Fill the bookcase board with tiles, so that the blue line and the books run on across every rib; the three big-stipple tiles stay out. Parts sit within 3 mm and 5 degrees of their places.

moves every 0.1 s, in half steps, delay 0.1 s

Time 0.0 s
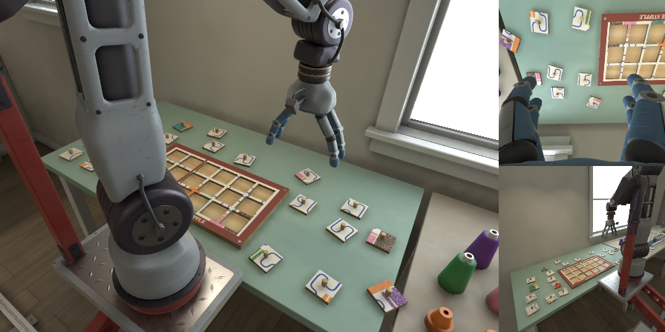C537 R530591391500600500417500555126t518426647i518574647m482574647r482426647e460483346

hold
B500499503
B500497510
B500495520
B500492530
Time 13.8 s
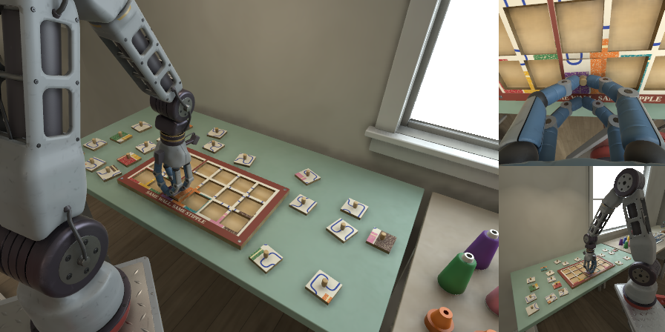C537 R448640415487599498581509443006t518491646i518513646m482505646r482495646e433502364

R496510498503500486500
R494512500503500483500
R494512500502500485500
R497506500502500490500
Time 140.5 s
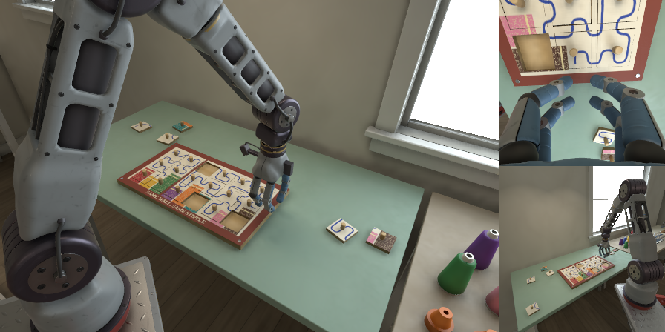C537 R516636397500600500559500581024t518480647i518520647m482519647r482481647e458507359

R623500454499522499500
R628500452499522499500
R623502454500522500500
R616502458500520500500
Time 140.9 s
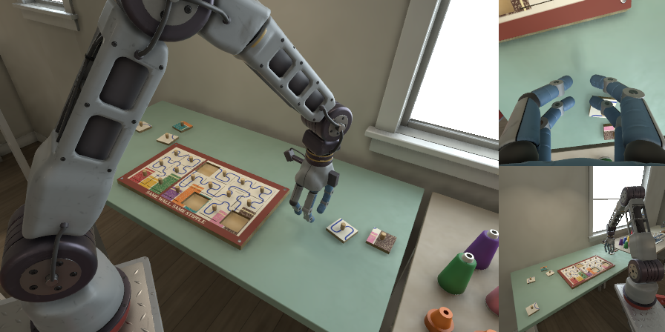C537 R541636388500600500571500571024t518480647i518520647m482519647r482481647e472513357

R596504465499518499500
R576506473499514499500
R547510483500508497500
R526514490501504499500
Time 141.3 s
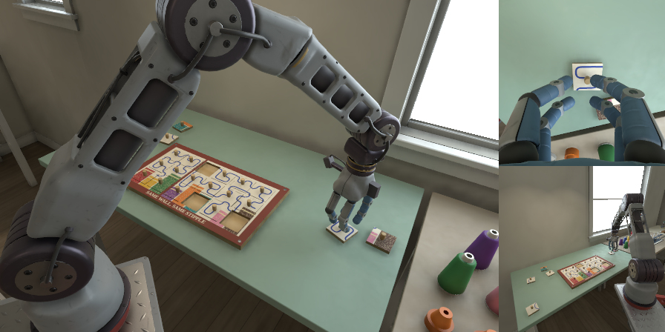C537 R560636382499600500578501562024t518480647i518520647m482519647r482481647e484521355

R510512496
hold
R500500500499500499500
hold
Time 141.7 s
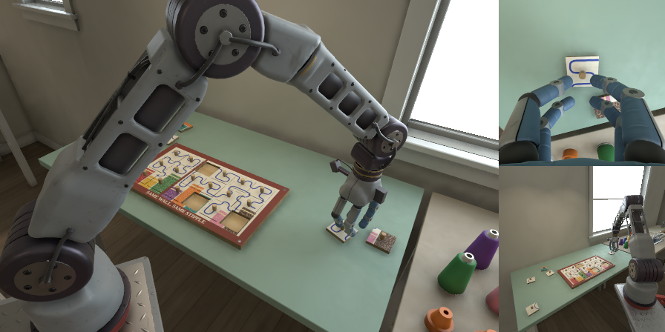C537 R562638381500600501579500561024t518480647i518520647m482519647r482481647e487524355

hold
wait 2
R500500503
hold
hold
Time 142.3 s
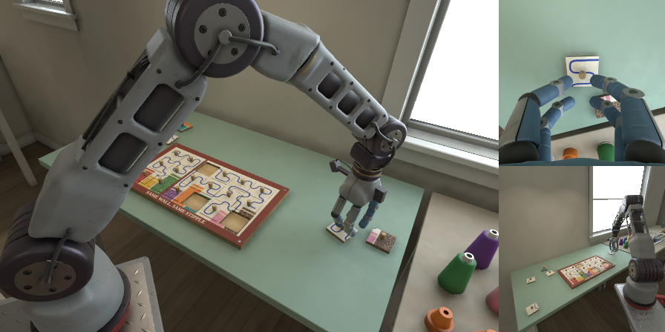C537 R562638381500600500579500561024t518480647i518520647m482519647r482481647e487523355

hold
R500514500t500504500i500496500m500496500r500504500
R500526500t500506500i500495500m500495500r500506500
R500528500i500495500m500495500
R500520500t500506500i500495500m500495500r500506500
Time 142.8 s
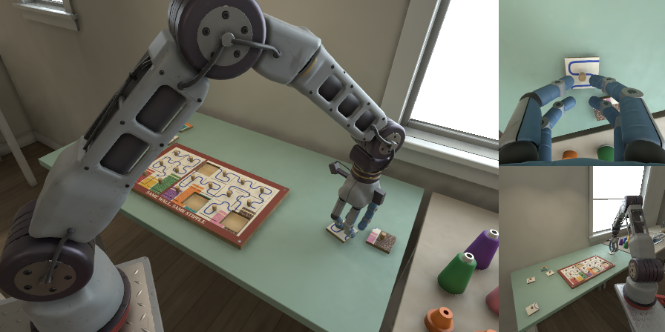C537 R562641381500600500579500561019t518483647i518518647m482517647r482483647e488524356

Rt500505500i500495500m500495500r500506500
R500504500t500505500i500495500m500495500r500506500
Rt500501500i500499500m500495500r500506500
Rm500495499r500506499
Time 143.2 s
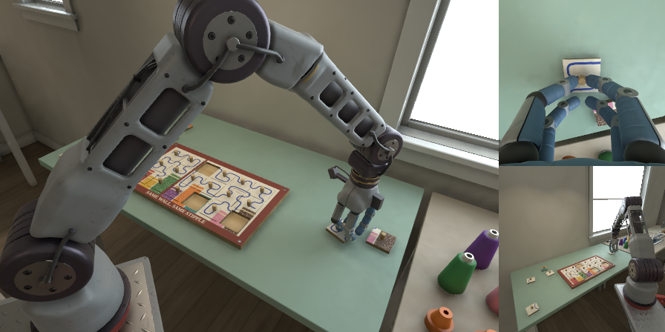C537 R562643381500600500579500561009t518488647i518513647m482512647r482490647e489525356

Rm500494500
Rt500505498i500494498m500497498r500504498
Rt500510496i500487495m500490495r500511495
Rt500514494i500480491m500483491r500518491
Rt500515493i500478489m500482490r500519489
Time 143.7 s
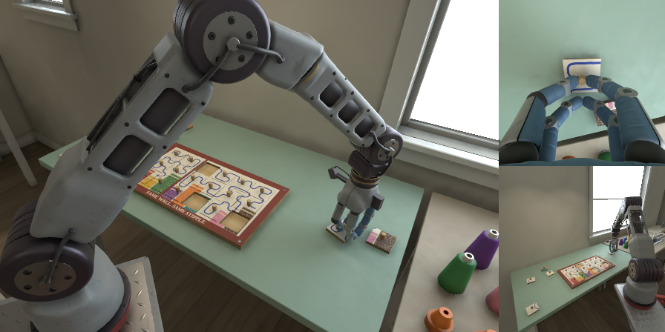C537 R562644381500600500579500561008t518489647i518513647m482507646r482495646e489526356

Ri500478490m500482491r500518490
Ri500479490
hold
R500498500
R500486500
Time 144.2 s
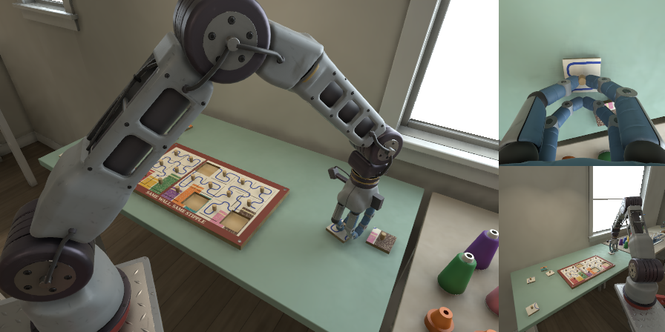C537 R562644381500600500579500561006t518490647i518512647m482507646r482496646e489526356

R499470501
R491456505500504500500
R480452513499508501500
R461460525499516501500
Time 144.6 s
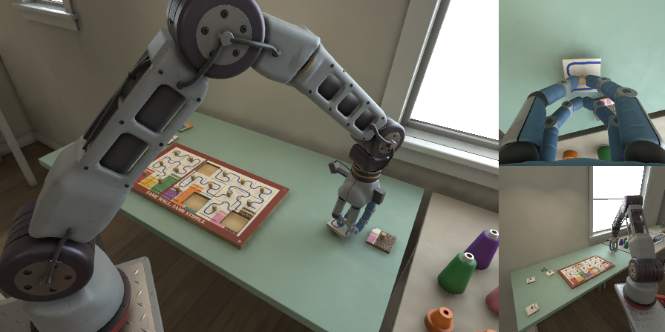C537 R561638381500600500580500560006t518490647i518512647m482507646r482496646e487523355

R441472539499522501500
R419484551497530500500
R404494559496536501500
R396498567496540501500
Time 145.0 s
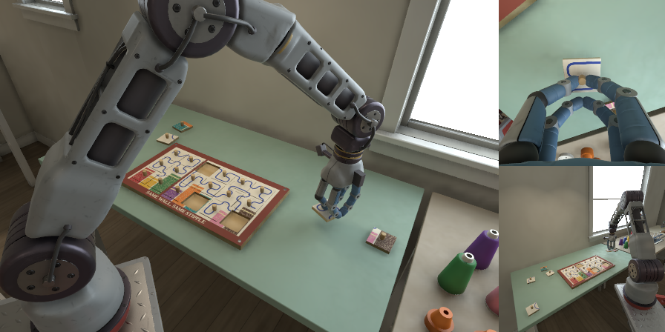C537 R550632389500600499588501548006t518490647i518512647m482507646r482496646e478517358

R391500568497542503500
R388500571497542503500
R388500571496542504500
R390500572496542504500
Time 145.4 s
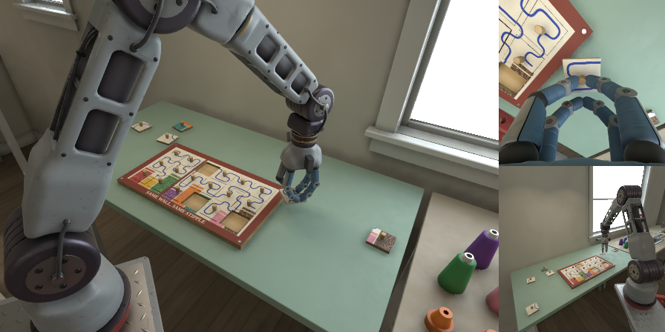C537 R527632402498600496598503520006t518490647i518512647m482507646r482496646e466512363

R390498572498544504500
R390498572498544504500
R390500572498542504500
R391500574498542504500
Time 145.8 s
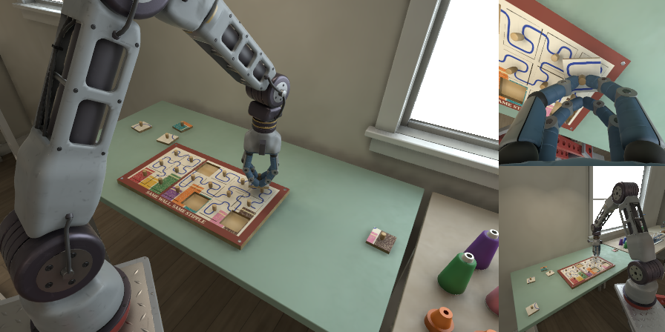C537 R504632417495600495599505490006t518490647i518512647m482507646r482496646e456509368

R393498572498542504500
R396500570498542504500
R401500567498538504500
R419504556501532504500
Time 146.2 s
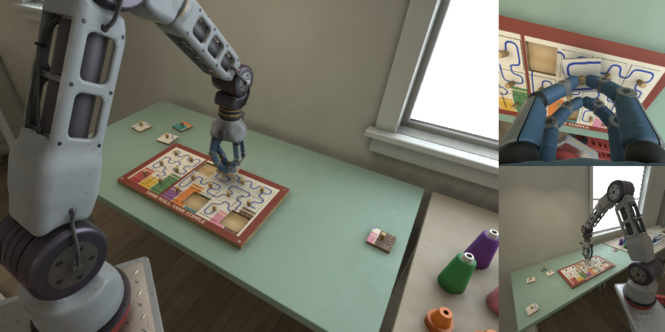C537 R482632432491599495592507461006t518490647i518512647m482507646r482496646e447509374

R438508544501524504500
R461514528500516503500
R477516516499510501500
R491510505
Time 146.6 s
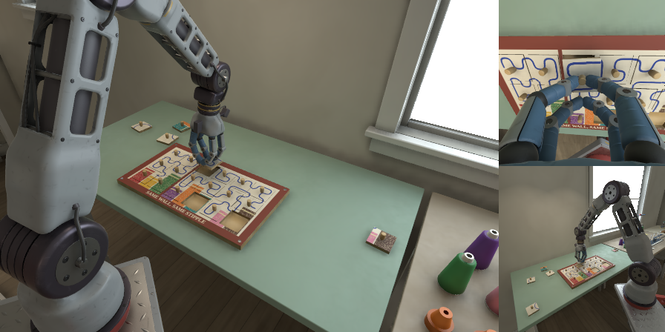C537 R468633441488599497583508446006t518490647i518512647m482507646r482496646e443510379

hold
hold
hold
R500500500
R500506500
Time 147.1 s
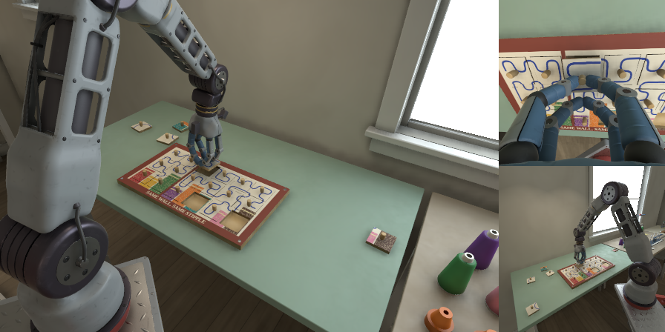C537 R466635442488599497582508444006t518490647i518512647m482507646r482496646e443510380

R499518499503500500500
R497524497
R497520497
R501512501
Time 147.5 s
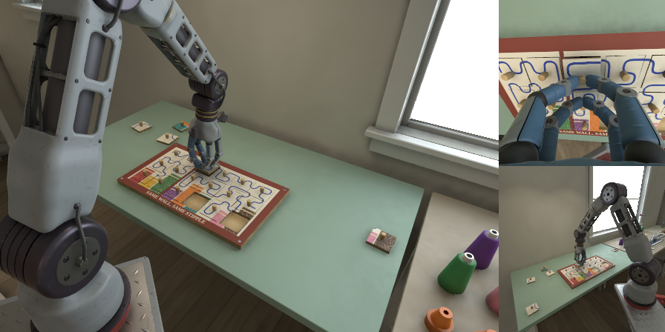C537 R466638442488599498582509444006t518490647i518512647m482507646r482496646e444511381

R504506502
R503506500502498496500
R497510500502498487500
R493512498503500483500
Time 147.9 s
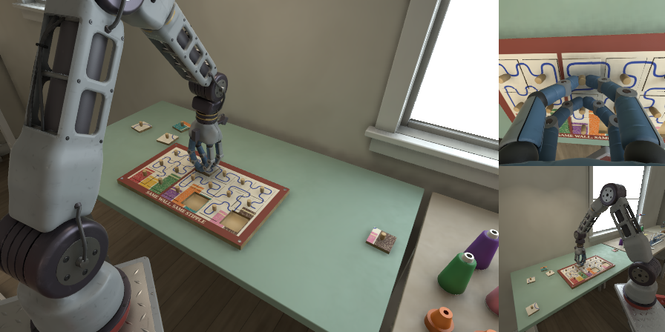C537 R466640442490599499583508444006t518490647i518512647m482507646r482496646e444512382

R493512498502502485500
R496506498502500487500
R497504500
hold
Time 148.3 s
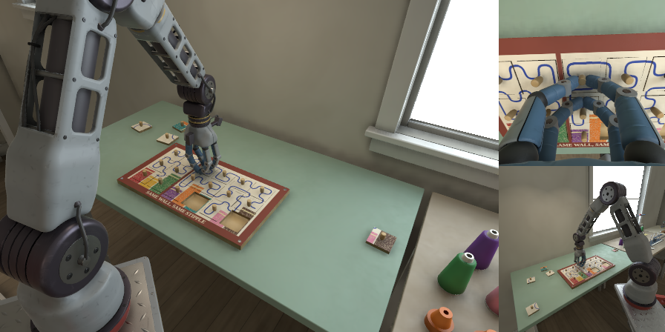C537 R466642442500600500583500444006t518490647i518512647m482507646r482496646e441511382

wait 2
R500500500t500507497i500489496m500491496r500509496
R500498500t500499500i500499500m500499500r500501500
Ri500501500m500501500r500499500
hold
